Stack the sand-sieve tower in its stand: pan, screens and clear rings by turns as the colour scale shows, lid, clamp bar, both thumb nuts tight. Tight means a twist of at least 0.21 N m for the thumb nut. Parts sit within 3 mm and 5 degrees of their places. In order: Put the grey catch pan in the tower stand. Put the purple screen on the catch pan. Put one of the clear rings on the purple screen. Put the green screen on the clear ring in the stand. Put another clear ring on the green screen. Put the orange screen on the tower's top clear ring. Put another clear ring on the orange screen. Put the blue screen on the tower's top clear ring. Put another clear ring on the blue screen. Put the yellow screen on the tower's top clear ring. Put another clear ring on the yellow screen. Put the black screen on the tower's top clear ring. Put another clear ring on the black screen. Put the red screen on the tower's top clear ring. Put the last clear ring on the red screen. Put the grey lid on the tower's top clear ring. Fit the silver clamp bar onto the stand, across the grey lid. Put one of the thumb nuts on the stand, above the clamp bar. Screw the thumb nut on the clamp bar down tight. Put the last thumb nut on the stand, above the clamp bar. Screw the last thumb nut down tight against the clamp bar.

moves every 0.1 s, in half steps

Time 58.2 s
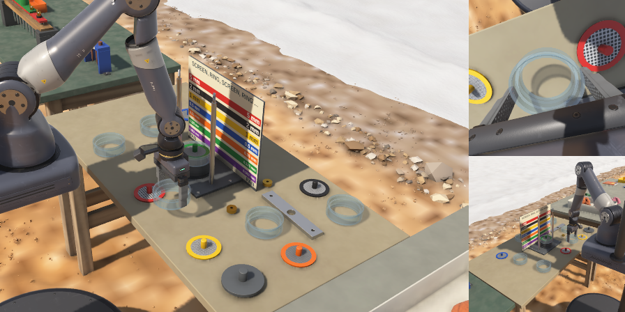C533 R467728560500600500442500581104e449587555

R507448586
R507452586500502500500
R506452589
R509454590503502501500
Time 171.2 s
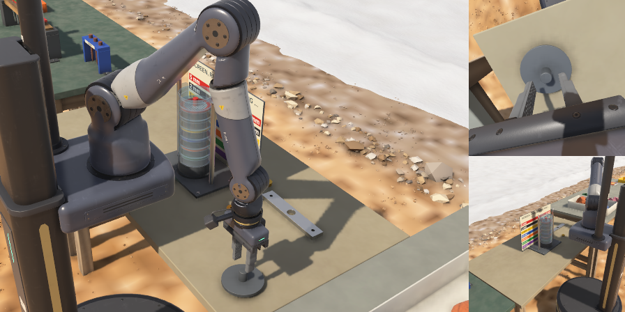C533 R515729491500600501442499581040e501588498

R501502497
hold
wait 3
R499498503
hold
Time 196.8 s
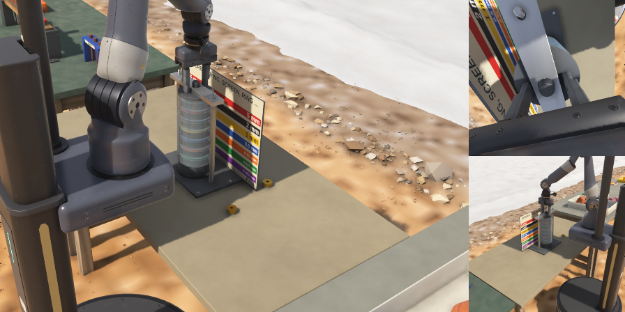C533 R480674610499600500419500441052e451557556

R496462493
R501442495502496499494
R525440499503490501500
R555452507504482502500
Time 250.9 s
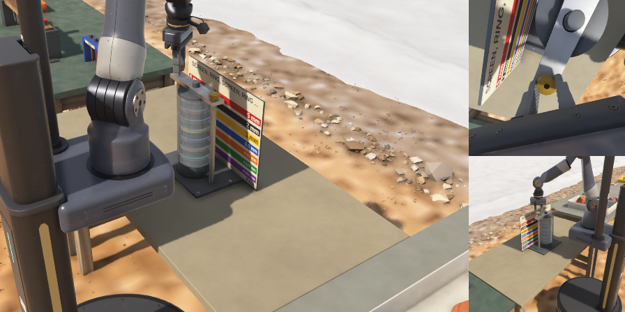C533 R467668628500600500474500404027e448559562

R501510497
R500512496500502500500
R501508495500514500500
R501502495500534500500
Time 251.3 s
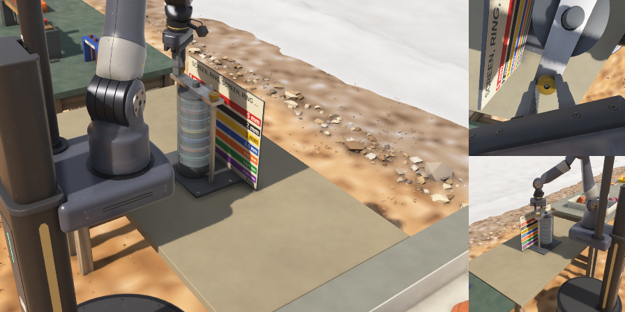C533 R467669628500600501466501406028e448559563

R501500495498566501500
R501500495498592501500
R501500495500604500500
R501500495499608503500
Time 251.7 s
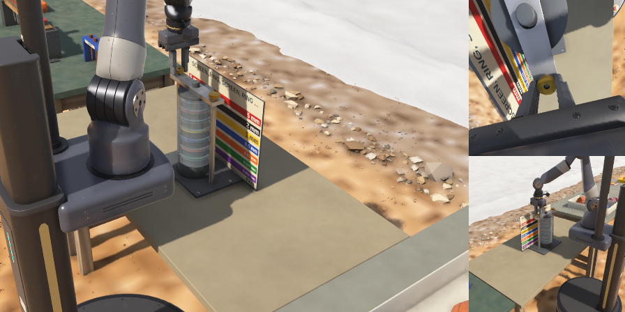C533 R467670628501600500415501447027e448559563

R501500495499608503500
R501500495498608501500
R501500495498608501500
R501500495501608502500
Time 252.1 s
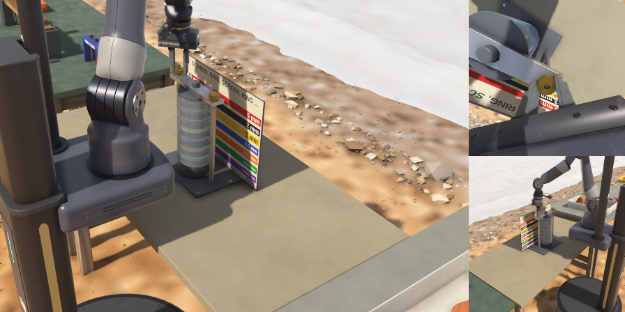C533 R467670628501600500403501524027e448559563

R501500495501608502500
R501500495499608503500
R501500495499606503500
R501500495499608503500
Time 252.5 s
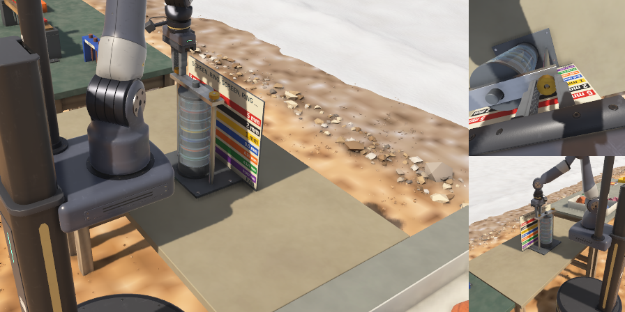C533 R467670628500600500450500586027e448559563

R501500495501608502500
R500500496501608502500
R500500496501608502500
R500500496501608502500
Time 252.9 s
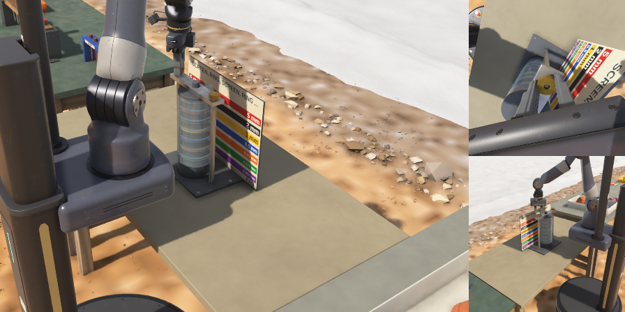C533 R467670628500600500527500596027e448559563

R500500496501608502500
R500500496501608502500
R500500496501608502500
R500500496501608502500
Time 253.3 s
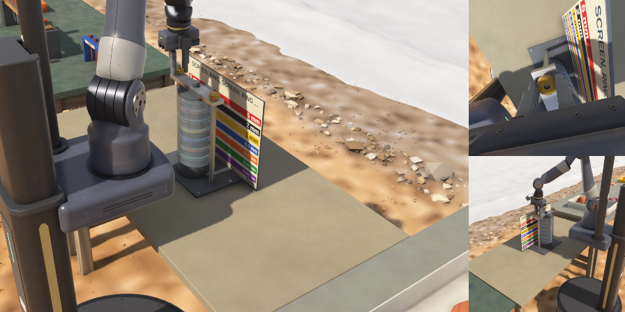C533 R467670628500600500588499547027e448559563

R500500496499608503500
R500498496499600503500
R501498495500562500500
R501498495500522500500
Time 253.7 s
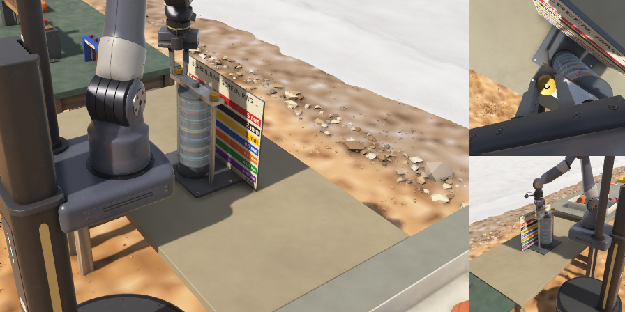C533 R467670628501600500600499492027e448559563

hold
hold
R501498497500500500500
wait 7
R501498497500498500510
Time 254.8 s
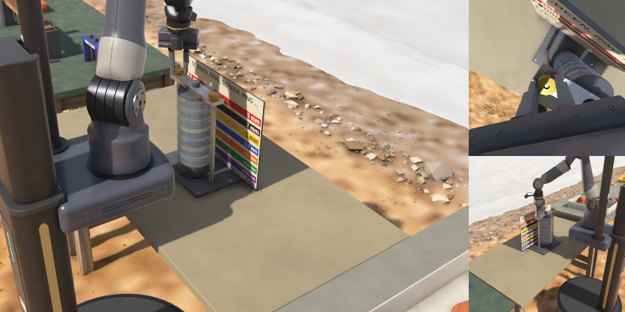C533 R467670628500600500600500491027e448559563

R501498497500488500509
R501500497500472500500
R501500497500438500500
R501500497500408500500
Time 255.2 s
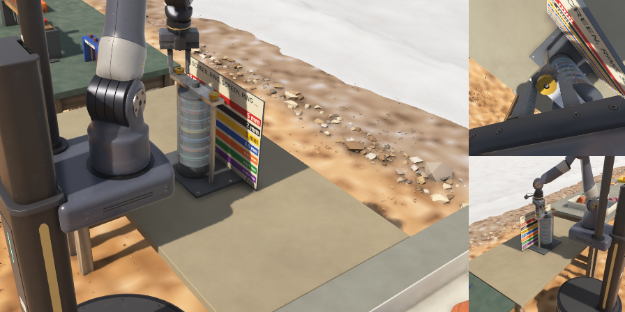C533 R467670628500600500597500525036e448559563

R501498497500394500500
R501498497500390500500
R501498497500390500500
R501500497500390500500
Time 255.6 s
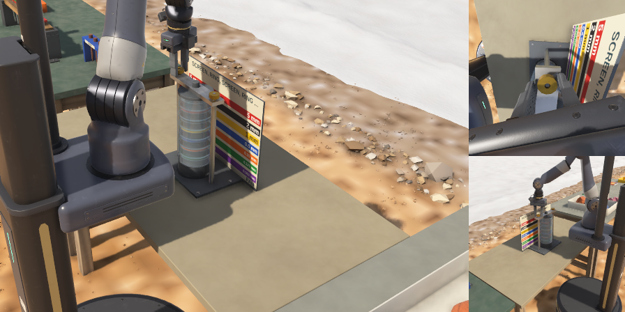C533 R467670628500600500548500588036e448559563

R501500497501390497500
R499498498501390497500
R499498498500390500500
R502500499500390500500
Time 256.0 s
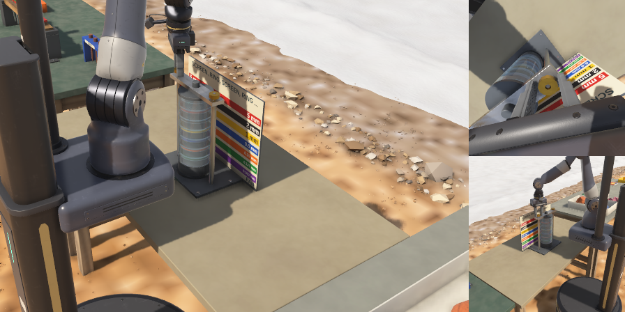C533 R467670628500600500468500595036e448559563

R502500499500392500500
R501498497499390498500
R501498497499390498500
R501498497500390500500
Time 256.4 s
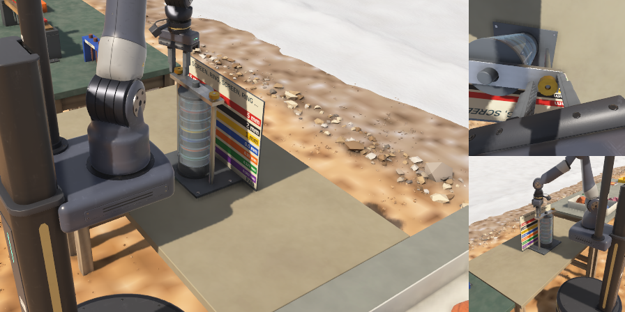C533 R467670628500600500408500540036e448559563

R501500497500390500500
R501500497500390500500
R499500498500390500500
R500498500502390499500
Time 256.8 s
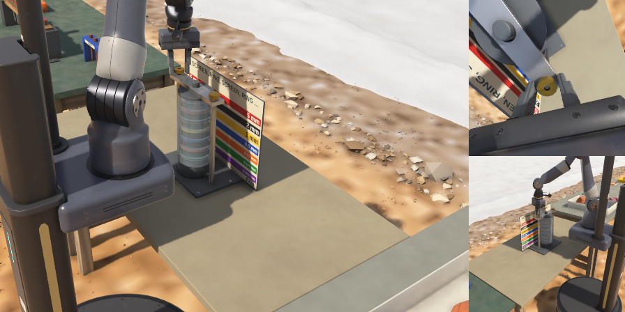C533 R467670628500600500408500460036e448559563

R502498499502390499500
R501498497499390498500
R501500497499390498500
R499500498500390500500
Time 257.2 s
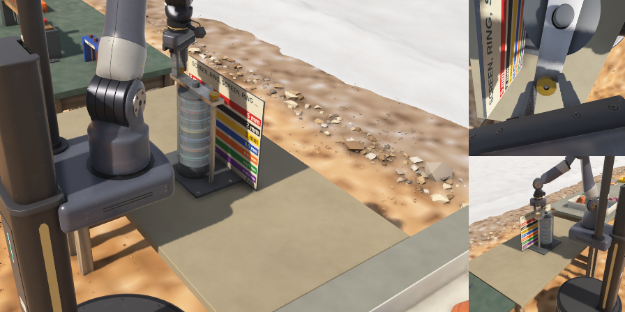C533 R467670628500600500467500406036e448559563

R501498497502390499500
R501498497502390499500
R501498497500390500500
R502500499499392498500
